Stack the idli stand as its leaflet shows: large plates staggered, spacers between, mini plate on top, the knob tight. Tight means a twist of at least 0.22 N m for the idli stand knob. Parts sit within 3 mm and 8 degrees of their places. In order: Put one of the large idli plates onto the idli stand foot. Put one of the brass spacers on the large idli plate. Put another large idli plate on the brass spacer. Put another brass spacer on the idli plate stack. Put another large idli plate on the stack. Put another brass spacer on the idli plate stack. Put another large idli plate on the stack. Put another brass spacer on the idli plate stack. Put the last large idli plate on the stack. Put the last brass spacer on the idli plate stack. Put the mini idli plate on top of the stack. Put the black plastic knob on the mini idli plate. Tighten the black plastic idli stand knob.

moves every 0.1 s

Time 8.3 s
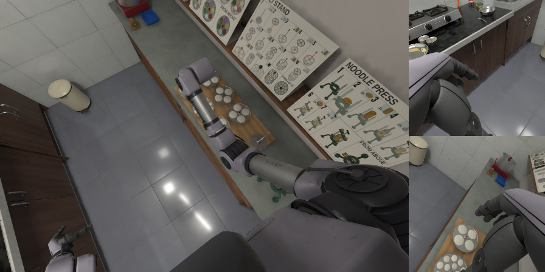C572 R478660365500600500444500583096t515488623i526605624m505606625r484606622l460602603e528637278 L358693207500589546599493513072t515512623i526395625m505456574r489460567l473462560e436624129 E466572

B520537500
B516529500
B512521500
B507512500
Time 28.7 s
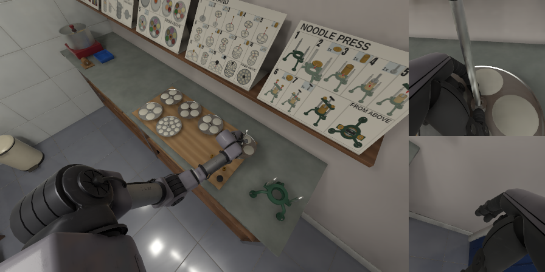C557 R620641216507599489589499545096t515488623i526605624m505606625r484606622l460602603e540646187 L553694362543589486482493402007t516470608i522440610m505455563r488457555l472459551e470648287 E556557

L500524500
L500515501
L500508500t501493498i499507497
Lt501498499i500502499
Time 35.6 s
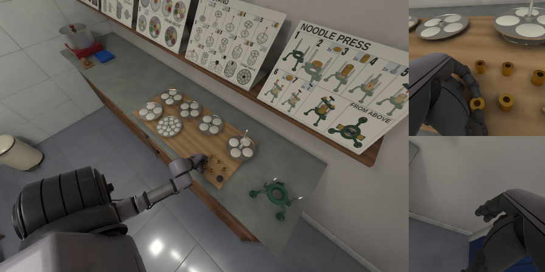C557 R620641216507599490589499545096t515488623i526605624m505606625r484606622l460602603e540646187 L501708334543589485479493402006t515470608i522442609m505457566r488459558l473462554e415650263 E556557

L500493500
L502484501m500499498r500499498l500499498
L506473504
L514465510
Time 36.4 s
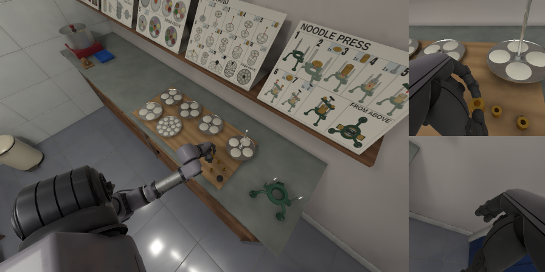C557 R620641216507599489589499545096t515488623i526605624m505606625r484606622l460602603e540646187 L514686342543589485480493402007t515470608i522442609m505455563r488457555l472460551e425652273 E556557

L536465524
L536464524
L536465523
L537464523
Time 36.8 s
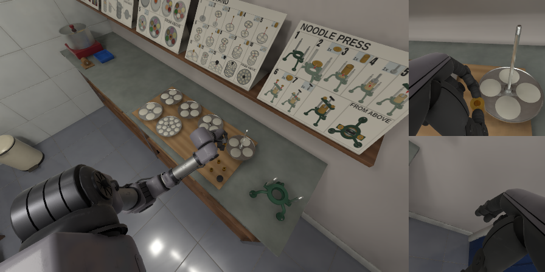C557 R620641216507599489589499545096t515488623i526605624m505606625r484606622l460602603e540646187 L528671351543589485479493402007t515470608i522442609m505455563r488457555l472460551e443653283 E556557

L537464523
L535465523
L533467522500500500500
L528472519
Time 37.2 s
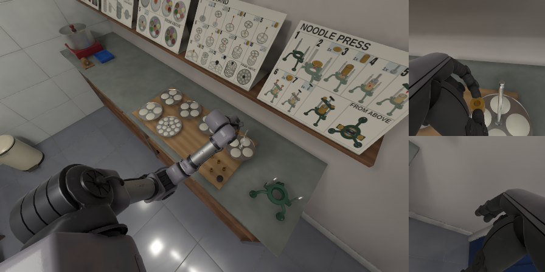C557 R620641216507599489589499545096t515488623i526605624m505606625r484606622l460602603e540646187 L543657361542589485479493402007t515470608i522442609m505455563r488457555l472460551e462647293 E556557

L520480513
L511490507
L504496502
hold
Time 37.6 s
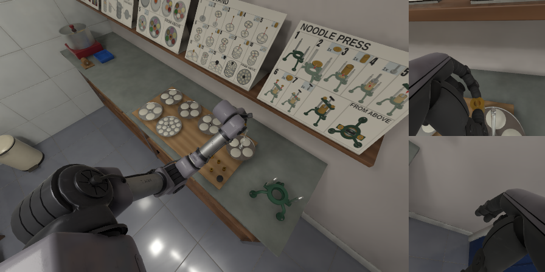C557 R620641216507599489589499545096t515488623i526605624m505606625r484606622l460602603e540646187 L548652364542589484479493402007t515470608i522442609m505455563r488457555l472460551e470644296 E556557

hold
hold
L503501499
L506501498
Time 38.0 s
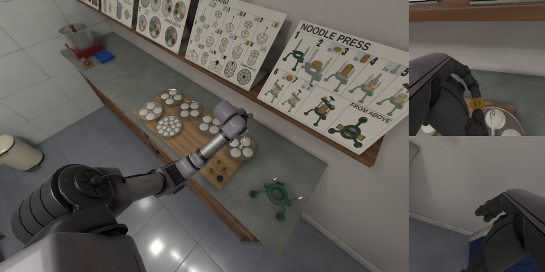C557 R620641216507599490589499545096t515488623i526605624m505606625r484606622l460602603e540646187 L549652364543589485479493402007t515470608i522442609m505455563r488457555l472460551e470644296 E556557

L510501496
L512501495
L510502496
L506503497
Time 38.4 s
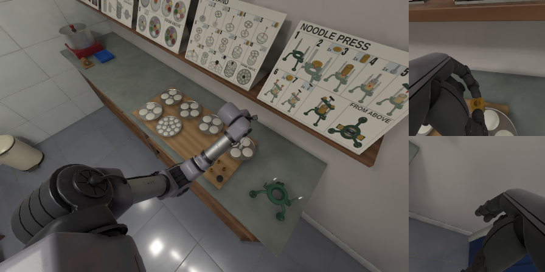C557 R620641216507599489589499545096t515488623i526605624m505606625r484606622l460602603e540646187 L553652362543589485479493402007t515470608i522442609m505455563r488457555l472460551e474643294 E556557

L502504499
L500507500
L500508500
L500507500
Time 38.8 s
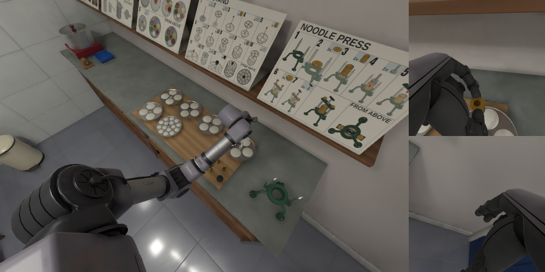C557 R620641216507599490589499545096t515488623i526605624m505606625r484606622l460602603e540646187 L554655362543589485479493402007t515470608i522442609m505455563r488457555l472460551e474644293 E556557

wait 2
L500500500
hold
L500501500
L500505500
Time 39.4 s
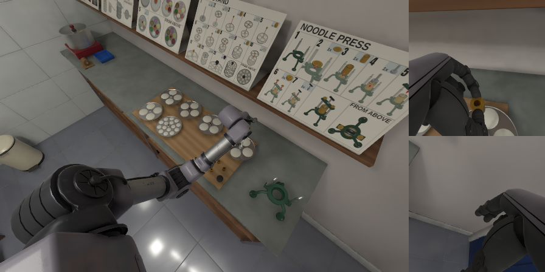C557 R620641216507599490589499545096t515488623i526605624m505606625r484606622l460602603e540646187 L554656362543589485479493402007t515470608i522442609m505455563r488457555l472460551e474644292 E556557

L500512500
L500523500
L499533500
L499539500
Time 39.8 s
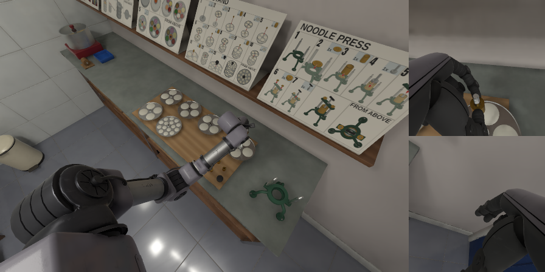C557 R620641216507599489589499545096t515488623i526605624m505606625r484606622l460602603e540646187 L554664362543589485479493402007t515470608i522442609m505455563r488457555l472460551e472645291 E556557

L500541500
L500541500
L500542500
L500542500
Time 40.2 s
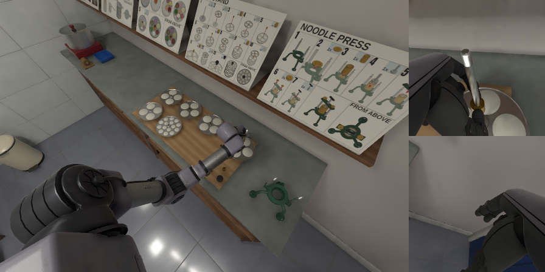C557 R620641216507599489589499545096t515488623i526605624m505606625r484606622l460602603e540646187 L553684362542589484479493402007t515470608i522442609m505455563r488457555l472460551e470647288 E556557

L500539500
L500532500
L500524500
L500515500
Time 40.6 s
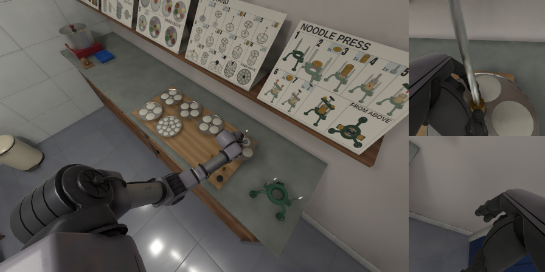C557 R620641216507599489589499545096t515488623i526605624m505606625r484606622l460602603e540646187 L554696362543589484479493402007t515470608i522442609m505455563r488457555l472460551e470647287 E556557

L500508500t501495499i499506497
Lt501498500i500502499
L500501500t500501500i500499500
hold
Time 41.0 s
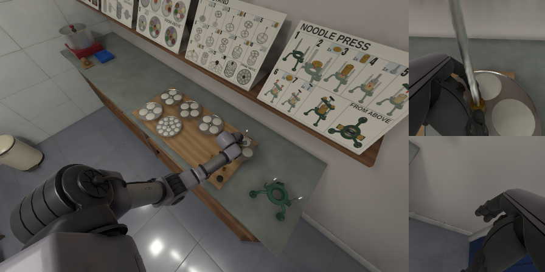C557 R620641216507599490589499545096t515488623i526605624m505606625r484606622l460602603e540646187 L554697362543589485479493402008t515471608i522441609m505455563r488457555l472460551e470647287 E556557

L500501500t500501500i500499500
Lt500501500i500499500
Lt500503500i500497500
Lt500505500i501493500m500501503r500501503l500501502
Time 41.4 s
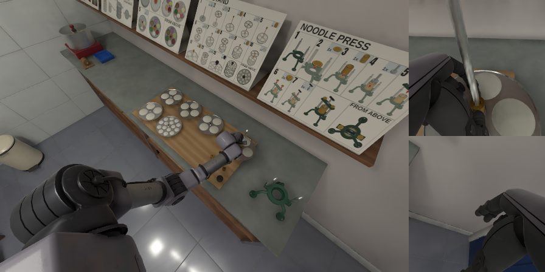C557 R620641216507599490589499545096t515488623i526605624m505606625r484606622l460602603e540646187 L554697362543589485479493402012t515474608i522439609m505455563r488457555l472460551e470647287 E556557

Lt500503500m500500506r500501505l501502505
Lt501500500m500500506r500501505l501502505
Lt500498500m500500506r500501506l500501505
Lt500498500m500501505r500501505l500500504
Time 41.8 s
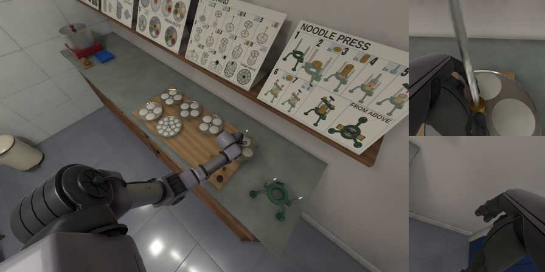C557 R620641216507599490589499545096t515488623i526605624m505606625r484606622l460602603e540646187 L554697362543589485479493402015t515475608i523433610m505456571r489459563l473462557e470647287 E556557

Lm500501504r500501504
hold
hold
L495496502t500504500i500496500r500500501
L489491505t500505500i500495500
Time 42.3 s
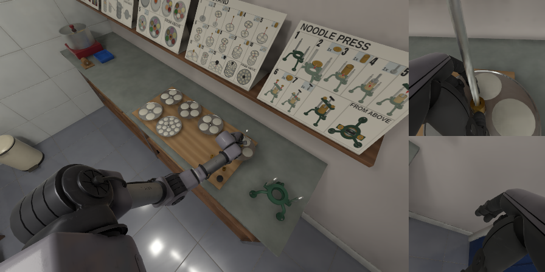C557 R620641216507599490589499545096t515488623i526605624m505606625r484606622l460602603e540646187 L553697362543589485479493402015t515475608i523432610m505457574r489460566l473462559e470647287 E556557

L477489512500499500500
L468490518500497500500
L460494527500495500500
L459499534500492500500
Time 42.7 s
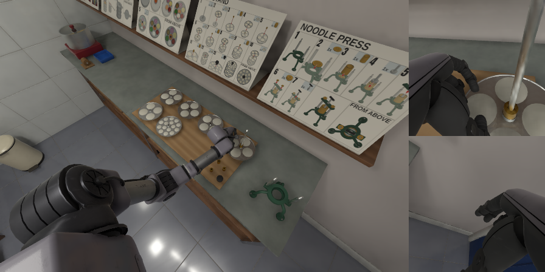C557 R620641216507599490589499545096t515488623i526605624m505606625r484606622l460602603e540646187 L541693370543589487483493402021t515479608i523428610m505457574r489460566l473462559e460648292 E556557

L461503538500490500500
L464505538500489500500
L465506538500489500500
L465505538500489500500
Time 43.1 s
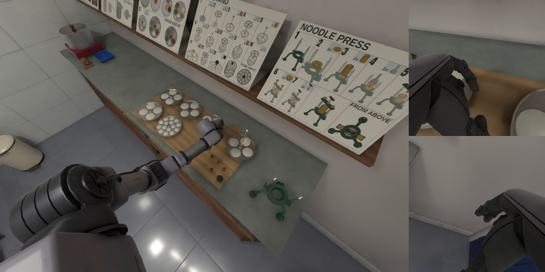C557 R620641216507599490589499545096t515488623i526605624m505606625r484606622l460602603e540646187 L526695385545589493498493400021t515479608i523428610m505457574r489460566l473462559e451646301 E556557

L466505538500489500500
L466505538500489500500
L467506537500489500500
L470505533500490500500
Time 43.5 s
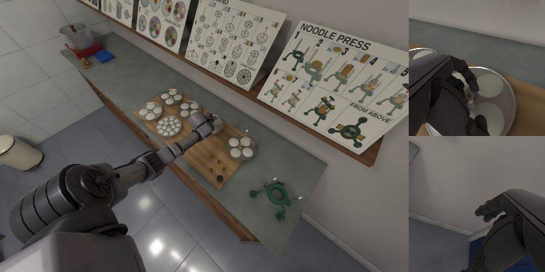C557 R620641216507599490589499545096t515488623i526605624m505606625r484606622l460602603e540646187 L512697401546589499513492401021t515479608i523428610m505457574r489460566l473462559e448641309 E556557

L478503524501492500500
L485502516501494501500
L493501507
hold
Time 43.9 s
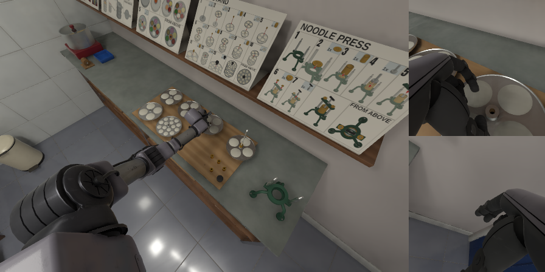C557 R620641216507599490589499545096t515488623i526605624m505606625r484606622l460602603e540646187 L505698409545589504521493402021t515479608i523428610m505457574r489460566l473462559e448639312 E556557

L500500500500500500500
hold
hold
L504504500
L508508500
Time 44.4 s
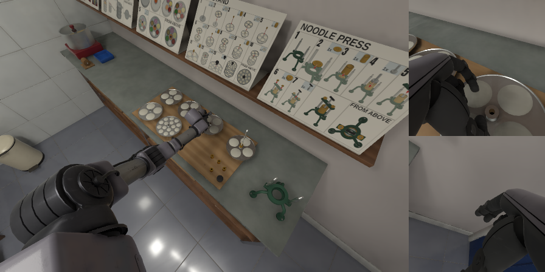C557 R620641216507599490589499545096t515488623i526605624m505606625r484606622l460602603e540646187 L506699409545589504521493402021t515479608i523428610m505457574r489460566l473462559e449639312 E556557

L512512499
L512514499t500498500i500502500
L508514499
L504512500t501495499i500505499m500500498r500500498l500500499
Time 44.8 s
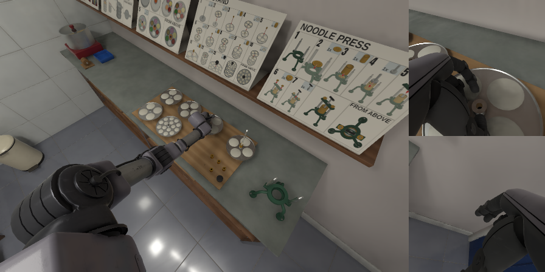C557 R620641216507599489589499545096t515488623i526605624m505606625r484606622l460602603e540646187 L510704408545589503521493402019t515477608i523430610m505457574r489460566l473462559e456638312 E556557

L501509500t501500500i500501500m500500501r500501500l500500501
L500507500t500501500m500500501l500500501
L500504500r500500501
hold
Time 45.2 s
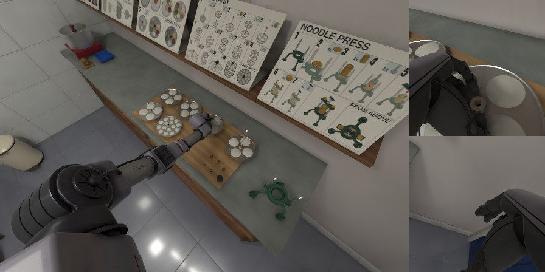C557 R620641216507599490589499545096t515488623i526605624m505606625r484606622l460602603e540646187 L510706409546589504521493402018t516477608i523432609m505457574r489460566l473462560e458637313 E556557

Li500498501
Lt500499501i500501501
Lt500496501i500504501
hold
Lt499496500i499505500
Li499505500
